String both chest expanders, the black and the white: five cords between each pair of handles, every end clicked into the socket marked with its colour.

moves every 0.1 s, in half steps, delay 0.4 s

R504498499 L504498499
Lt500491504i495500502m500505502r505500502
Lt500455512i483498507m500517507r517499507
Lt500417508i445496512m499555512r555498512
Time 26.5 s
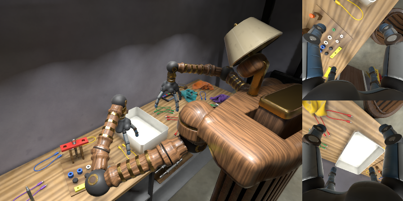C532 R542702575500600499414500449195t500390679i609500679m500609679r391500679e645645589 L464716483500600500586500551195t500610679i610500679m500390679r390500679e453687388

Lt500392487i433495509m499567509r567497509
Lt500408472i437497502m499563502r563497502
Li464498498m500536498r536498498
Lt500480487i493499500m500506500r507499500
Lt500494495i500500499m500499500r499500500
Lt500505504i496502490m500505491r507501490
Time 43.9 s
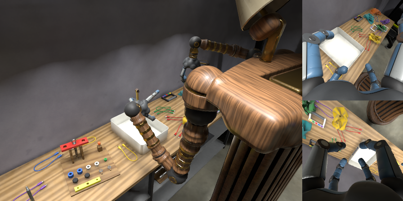C532 R578664595500600499414500449065t500458679i542500679m500542679r458500679e681609587 L496685527521554582561428532162t500647655i585500679m500466632r416500679e545718427

L503442520514502498500e481492535
L500440516514500498500e481490537
L500440516512500498500e479488537
L498438514512502500500e475486536
L498438512512502500500e471486535
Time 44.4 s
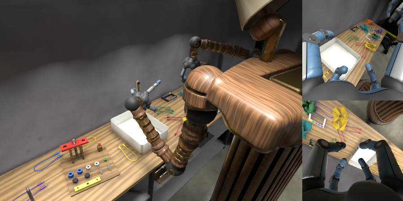C532 R578664595500600499414500449065t500458679i542500679m500542679r458500679e681609587 L498670535523544587558422523162t500647655i585500679m500466632r416500679e544716438

L498438510512502500500e468486533
L495436507512502502500e466484531
L495436505511502504500e464482528
L496438503511502504500e459482524
L496440499509502505500e457482521
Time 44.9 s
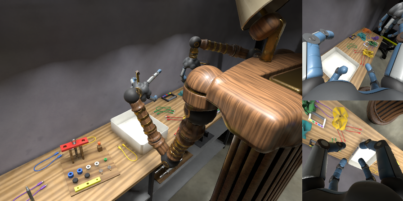C532 R578664595500600499414500449065t500458679i542500679m500542679r458500679e681609587 L498653540525534591558420514162t500647655i585500679m500466632r416500679e537713448

L495442497509502505500e454480519
L495444497507502505500e454480515
L495446495507502507500e451480513
L497450492505502507500e449478508
L497454492503502508500e448478504
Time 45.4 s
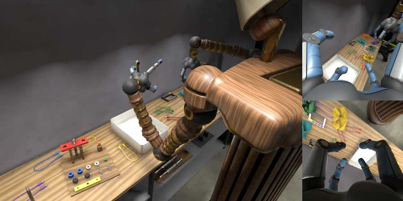C532 R578664595500600499414500449065t500458679i542500679m500542679r458500679e681609587 L497636542525527593562422506162t500647655i585500679m500466632r416500679e526708456

L497456490503502508500e447476500
L496460488503502510500e447478496
L498466488501502510500e448478493
L498470488499502508500e448476490
L498474486497502508500e447474486
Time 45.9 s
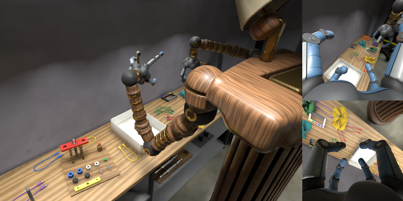C532 R578664595500600499414500449065t500458679i542500679m500542679r458500679e681609587 L496622541525526594567426502162t500647655i585500679m500466632r416500679e512702459

L498480486495500509500e449474481
L496484486495500509500e450476477
L496488484495500509500e450476475
L496492484493500509500e451476473
L496496484491500507500e455474470
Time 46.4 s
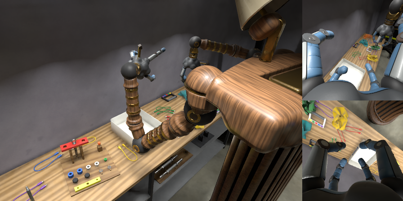C532 R578664595500600499414500449065t500458679i542500679m500542679r458500679e681609587 L495614539523529593574433503162t500647655i585500679m500466632r416500679e497695456

L495500482491500507500e457474468
L495504482491500507500e459476466
L493508483489498508500e460476463
L491512483489498508500e462476461
L493514481489498506500e464476461
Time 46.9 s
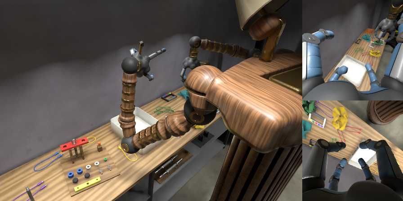C532 R578664595500600499414500449065t500458679i542500679m500542679r458500679e681609587 L494613535520537591579439508162t500647655i585500679m500466632r416500679e483688449

L491516481488498504500e468476460
L491518481486498504500e470476458
L491520481486498504500e472476458
L491522479486496504500e476478459
L489522477486496504500e476478461
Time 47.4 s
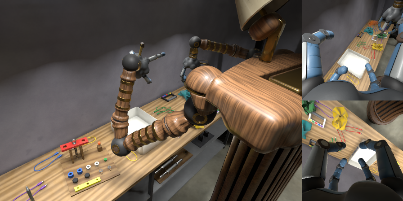C532 R578664595500600499414500449065t500458679i542500679m500542679r458500679e681609587 L491617531515547587583446515162t500647655i585500679m500466632r416500679e472681438

L489524477488496504500e480478459
L489524479488496502500e480480459
L489524477486496502500e482478462
L489524477486496502500e485480464
L491524477488496502500e487480464
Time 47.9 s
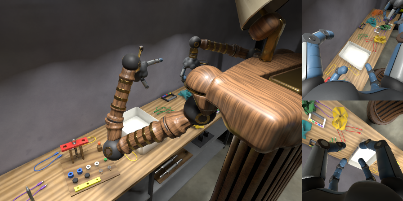C532 R578664595500600499414500449065t500458679i542500679m500542679r458500679e681609587 L488624526510558581584452525162t500647655i585500679m500466632r416500679e465675426

L491524477488496500500e487482464
L491524477488496500500e489484467
L491524477490496499500e493486469
L493522479490496501500e494486471
L493520479490496501500e494484475
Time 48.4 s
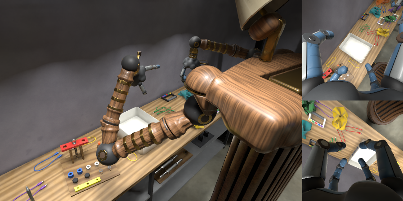C532 R578664595500600499414500449065t500458679i542500679m500542679r458500679e681609587 L484631520505567574583456534162t500647655i585500679m500466632r416500679e461670414

L493518481492498499500e495486477
L495516482492498499500e495488479
L495514482492496499500e495488481
L495514482494496499500e497490482
L496514484494498499500e498492484
